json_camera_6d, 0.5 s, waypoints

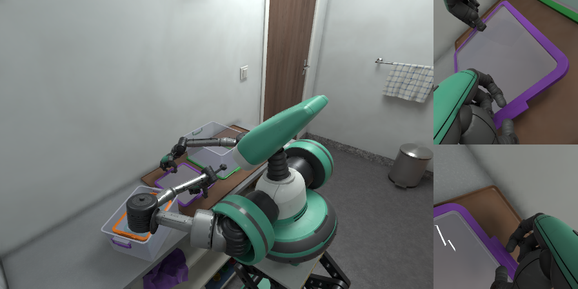R -266 157 1331, 6 84 53, -93 -14 33, 12, tips 19 26 107, 18 63 107, 7 44 64, -10 41 57, -22 41 52. L -78 251 1159, 7 84 53, 70 34 -63, 8, tips 18 -31 106, 18 -64 108, 6 -44 64, -10 -41 57, -22 -41 52. Base. Camera 866, -6 -84 -54
{"right": {"position": [-0.266, 0.157, 1.331], "rotation": [-0.353, 0.517, -0.780, -0.934, -0.140, 0.330], "gripper": 0.012, "thumb": [0.019, 0.026, 0.107], "index": [0.018, 0.063, 0.107], "middle": [0.007, 0.044, 0.064], "ring": [-0.010, 0.041, 0.057], "little": [-0.022, 0.041, 0.052]}, "left": {"position": [-0.078, 0.251, 1.159], "rotation": [0.708, -0.420, 0.568, 0.703, 0.336, -0.627], "gripper": 0.008, "thumb": [0.018, -0.031, 0.106], "index": [0.018, -0.064, 0.108], "middle": [0.006, -0.044, 0.064], "ring": [-0.010, -0.041, 0.057], "little": [-0.022, -0.041, 0.052]}, "base": [0.000, 0.000, 0.000]}

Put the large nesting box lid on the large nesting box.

{"right": {"position": [-0.267, 0.153, 1.329], "rotation": [-0.352, 0.517, -0.780, -0.934, -0.139, 0.329], "gripper": 0.000, "thumb": [0.015, 0.030, 0.104], "index": [0.019, 0.056, 0.104], "middle": [0.007, 0.044, 0.063], "ring": [-0.010, 0.042, 0.056], "little": [-0.021, 0.041, 0.051]}, "left": {"position": [-0.078, 0.248, 1.157], "rotation": [0.708, -0.419, 0.569, 0.703, 0.336, -0.627], "gripper": 0.000, "thumb": [0.017, -0.036, 0.104], "index": [0.019, -0.056, 0.104], "middle": [0.006, -0.044, 0.063], "ring": [-0.010, -0.042, 0.056], "little": [-0.021, -0.041, 0.051]}, "base": [0.000, 0.000, 0.000]}
